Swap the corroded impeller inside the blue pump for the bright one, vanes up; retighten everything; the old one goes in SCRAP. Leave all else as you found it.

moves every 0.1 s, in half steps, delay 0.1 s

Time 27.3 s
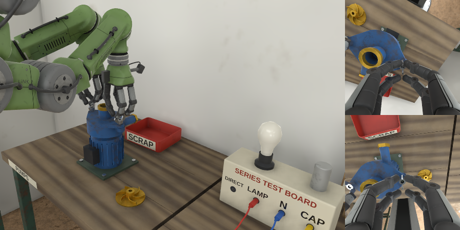C523 R462587466500600501562501422008t519487647i518511646m482513647r482490646e437546396 L436587490500600500409500540001t519509645i518492645m482490645r482508645e372545451

R498500501498620501500e502504504 L499500498500620500500i500496501m500498501r500504501
R497500499500620500500e501492502 L500498500500620500500t500502501r500503501e503508503
R497498497500620500500 L497498499500620500500t500502501i500498501r500502501e501496502
R498498496500620500500e501504502 L497498497500620500500e500492500
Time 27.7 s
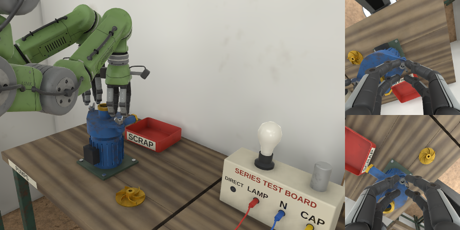C523 R462588466500600500495500400010t519487646i518513647m482513647r482488647e437548397 L436588490500600500459500591006t519511646i518489646m482488646r482511645e373549451

R499500498500620500500e501500502 L497500497501620502500e500496500
R500498500500620500500e502494499 L499498498500620500500m500499500
R499500498500620500500e501500502 L499500498500620500500e503500501
R499500498500620500500 L500500500502620499500
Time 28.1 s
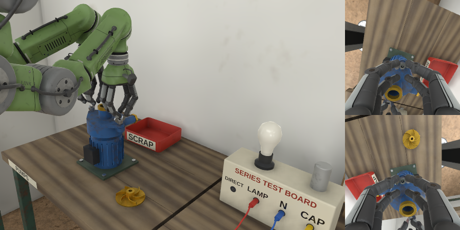C523 R462587466500600500421500438010t519487646i518513647m482513647r482487647e437548397 L435587490500600500541500591009t519513646i518487647m482488646r482512646e373548452

R499496498500620500500e500504504 L499498498502620499500e503500501
R497500499500620500500e499500503 L498500496500622500500e503502501
R499502498500616500500e499494498 L499500498500616500500
R499518498500592500500e498502496 L497516499500592500500e503514503
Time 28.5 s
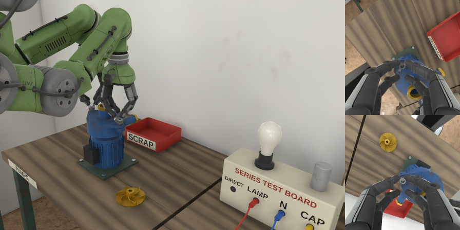C523 R462587466500600500404500528010t519487646i518513647m482513647r482487647e437549397 L436587490500600500598500519010t519513647i518487647m482487646r482512646e373548452

R499528498500556500500t500502500i500498500m500498500r500502500e499500498 L497528499500554500500t500498500i500502500m500502500r500498500e500526500
R497522499500486500500t500505498i500493497m500492497r500507497e498504496 L499524498500486500500t500495498i500507497m500506498r500494498
R497508499500424500500t500502500i500498500m500498500r500502500 L499510498502424499500t500498500i500501500m500501500r500499500
R499498498502390499500 L499498498502390499500t500495498i500507497m500507497r500493497
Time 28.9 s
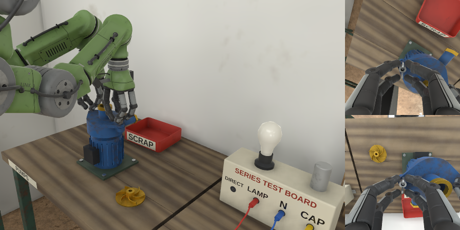C523 R462592466500600500421500561007t519489646i518512646m482510646r482489646e437549397 L435592490500600500599500483005t519511646i518490646m482489646r482511646e373552452

R498498496500382500500m500503501 L497498497500382500500t500492496i500511495m500513494r500489495
R498500496500382500500e500494500 L499498498500382500500t500491496i500512495m500514494r500488495
R499500498500382500500e501506502 L499498498500382500500t500493497i500509496m500510496r500492497
R499498498500384500500i500498499 L499496498502384499500i500508497r500493497e497494499
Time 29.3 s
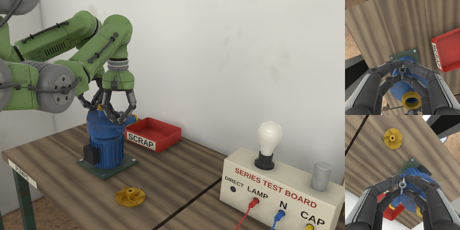C523 R462592466500600500401500486007t519489646i518513647m482511647r482488647e436547396 L435592490500600500581500559000t519509645i518494645m482491645r482506644e372548451

R499498498500384500500i500497499r500502499e500500500 L499498498501384497500t500495498i500507497m500508497r500494498e500502500
R497500499500382500500 L499498498499382498500i500506498m500507497r500495498e503508501
R497498499500382500500r500503499e500504500 L499498498500382500500t500496498i500505498m500506497r500496498
R499498498500382500500i500497499e501506502 L499498498500382500500t500497499i500503499m500505498r500497499e503496501
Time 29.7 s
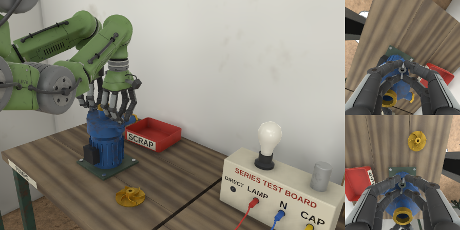C523 R462592466500600500443500418006t519489646i518512647m482511647r482488647e436547396 L435592490500600500512500599000t519510646i518494645m482491645r482507645e371547451

R499500498500382500500r500503499 L499498498500382500500i500503499m500504498r500498499e503504501
R499498498500382500500e500500500 L499498498499382498500i500502499
R497498499502382499500t500498500i500499499m500502500r500501499e500504500 L499498498500382500500t500497499m500503499r500498499e501498502
R499498498502382499500i500500499e500506500 L499498498500382500500t500499500i500501500m500501500r500499500e503500501
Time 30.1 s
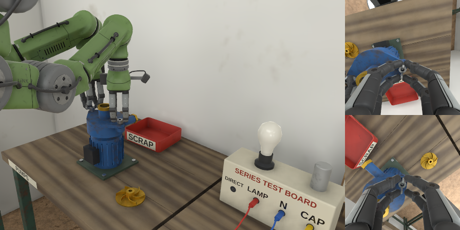C523 R462592466500600500522500402006t519489646i518511647m482511647r482488647e436546396 L435592490500600500435500576001t519510646i518493645m482490645r482507645e371546451

R499496498500394500500t500498500 L499494498500394500500t500501500i500499500m500499500r500501500
R499482498500448500500r500501499e503498505 L499482498500448500500t500501500
R498468496500510500500e504500509 L499468498500512500500i500499500r500501500
R499472498500568500500i500499500 L499474498500568500500
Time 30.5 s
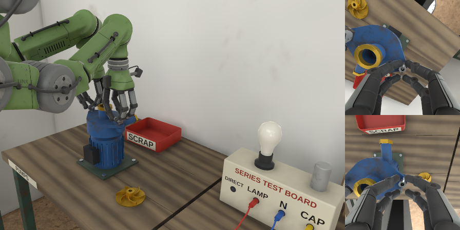C523 R462591466500600500577500436009t519487647i518513646m482513647r482487647e436547396 L435591490500600500402500520003t519512647i518493645m482488646r482508645e372545451

R499488498500602500500i500501500r500499500 L499488498500602500500i500497500r500503500
R499500498500618500500i500501501e503510505 L497500499500618500500t500501500i500496501m500499501r500504501e503510503
R497500499500620500500r500499501 L497500499500620500500i500496501
R497498499500620500500e500496500 L499498498500620500500i500497501m500499501r500503501
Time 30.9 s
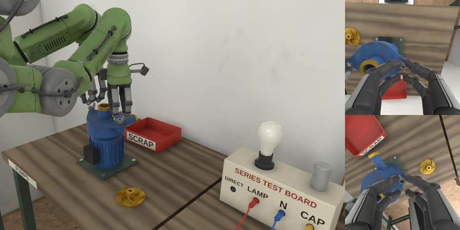C523 R462587466500600500526500403009t519487646i518512646m482513647r482488646e437549397 L436587490500600500432500574006t519512646i518490645m482489646r482510645e372546451

R499500498500620500500e500492500 L499500498500620500500e505514502
R499500498500620500500e500490500 L499498498500620500500r500501501e503504501
R499500498500620500500e501494502 L497500499500620500500e500500500
R499498498500622500500 L497498499502622499500e500496500
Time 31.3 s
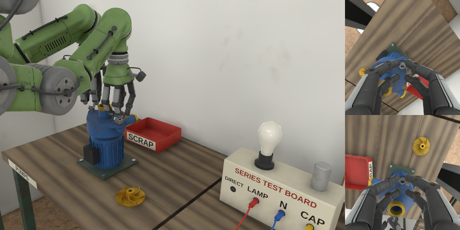C523 R462587466500600500454500411010t519487646i518513647m482513647r482487647e437548397 L436587490500600500499500600009t519513646i518488646m482487647r482512646e373548452

R499498498500620500500e502508504 L499498498502620499500e497496499
R497498499500620500500e501504502 L499498498501620502500e500496500
R497498499500620500500e500496500 L499498498501620502500e501496502
R499500498500620500500e500498500 L497500499500620500500
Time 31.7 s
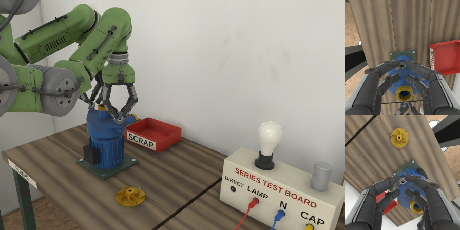C523 R462587466500600500401500486010t519487646i518513647m482513647r482487647e437549398 L436587490500600500581500558009t519513646i518488646m482487647r482513647e373547451

R499502498500616500500e500500500 L498502496500614500500e501510502
R499516498500592500500 L499516498500592500500
R497526499502564499500 L499528498500564500500
R499524498500532500500e497510495 L497524499500532500500
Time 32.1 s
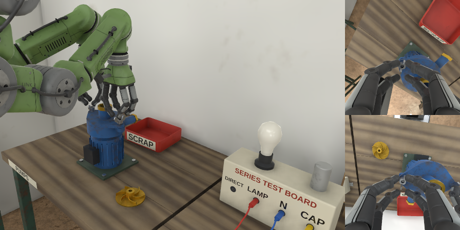C523 R462588466500600500416500555010t519487646i518513647m482513647r482487647e437549398 L436588490500600500600500491009t519513646i518488646m482487647r482513647e373549452

R499510498500512500500 L497510499500512500500
hold
Le503524503
Re501498502 L499496498e506520504
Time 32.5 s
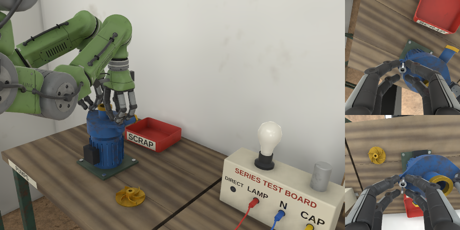C523 R463592466500600500429500571010t519487646i518513647m482513647r482487647e437551397 L435592490500600500595500470009t519513646i518488646m482487647r482513647e373551451

hold
hold
hold
R497498499500454500500t500502500i500498500m500498500r500502500 L499500498500454500500t500498500i500501500m500502500r500498500
